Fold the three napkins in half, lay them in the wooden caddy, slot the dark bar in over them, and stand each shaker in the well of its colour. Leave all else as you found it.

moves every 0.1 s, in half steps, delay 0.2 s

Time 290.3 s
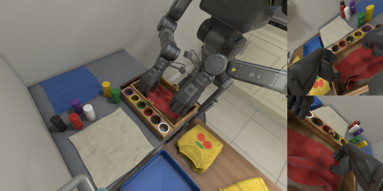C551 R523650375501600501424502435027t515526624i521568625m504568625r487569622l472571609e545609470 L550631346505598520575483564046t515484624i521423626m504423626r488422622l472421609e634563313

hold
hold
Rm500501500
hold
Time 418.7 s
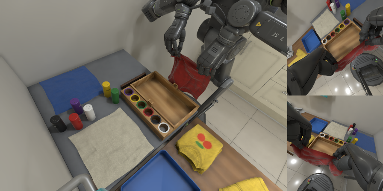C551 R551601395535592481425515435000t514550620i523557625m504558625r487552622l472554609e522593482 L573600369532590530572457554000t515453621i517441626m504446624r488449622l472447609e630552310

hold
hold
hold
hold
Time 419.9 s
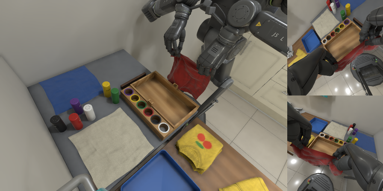C551 R551601395535592481425515435000t514550620i523557625m504558625r487552622l472554609e522593482 L573600369532590530572457554000t515453621i517441626m504446624r488449622l472447609e630552311

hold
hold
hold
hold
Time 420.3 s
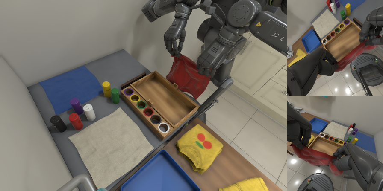C551 R551601395535592481425515435000t514550620i523557625m504558625r487552622l472554609e522593482 L573600369532590530572457554000t515453621i517441626m504446624r488449622l472447609e630552311

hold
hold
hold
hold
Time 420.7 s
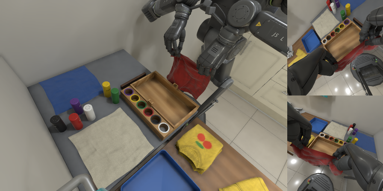C551 R551601395535592481425515435000t514550620i523557625m504558625r487552622l472554609e522593482 L573600369532590530572457554000t515453621i517441626m504446624r488449622l472447609e630552311

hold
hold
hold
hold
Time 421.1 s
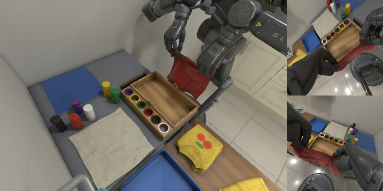C551 R551601395535592481425515435000t514550620i523557625m504558625r487552622l472554609e522593482 L573600369532590530572457554000t515453621i517441626m504446624r488449622l472447609e630552311

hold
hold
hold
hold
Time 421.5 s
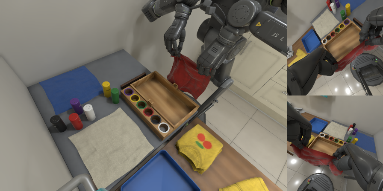C551 R551601395535592481425515435000t514550620i523557625m504558625r487552622l472554609e522593482 L573600369532590530572457554000t515453621i517441626m504446624r488449622l472447609e630552311

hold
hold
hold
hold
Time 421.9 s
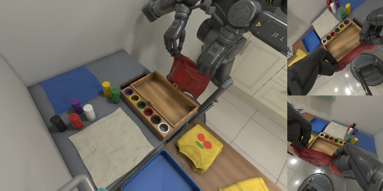C551 R551601395535592481425515435000t514550620i523557625m504558625r487552622l472554609e522593482 L573600369532590530572457554000t515453621i517441626m504446624r488449622l472447609e630552311

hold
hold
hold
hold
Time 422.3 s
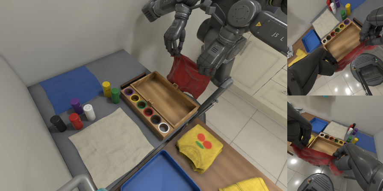C551 R551601395535592481425515435000t514550620i523557625m504558625r487552622l472554609e522593482 L573600369532590530572457554000t515453621i517441626m504446624r488449622l472447609e630552311

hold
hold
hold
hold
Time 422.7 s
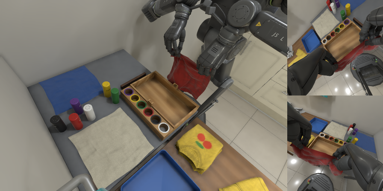C551 R551601395535592481425515435000t514550620i523557625m504558625r487552622l472554609e522593482 L573600369532590530572457554000t515453621i517441626m504446624r488449622l472447609e630552311

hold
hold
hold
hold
